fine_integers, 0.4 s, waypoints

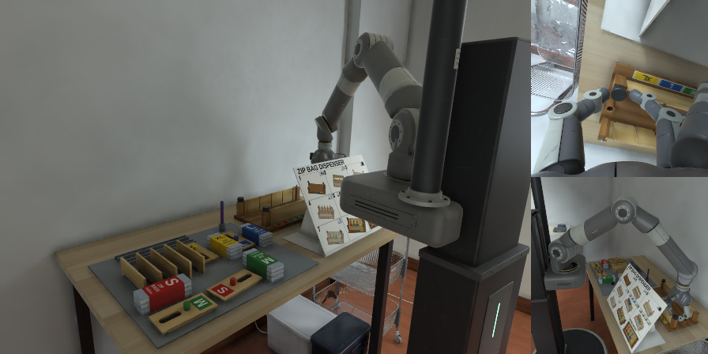R 633 -238 104, 0 0 -100, -41 91 0, 34, tips 0 -29 176, 30 124 157, 0 28 179, -30 122 159. Base. Camera -404 749 493, 81 -54 -24, -55 -84 2
63319,-23835,10422,-6653,30693,-47,3351,0,-2928,17571,3034,12447,15712,0,2753,17850,-3034,12216,15928,0,0,0

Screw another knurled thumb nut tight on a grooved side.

63319,-23739,10409,-8646,30191,-45,3346,0,-2925,17565,3034,12471,15755,0,2695,17847,-3034,12540,15609,0,0,0
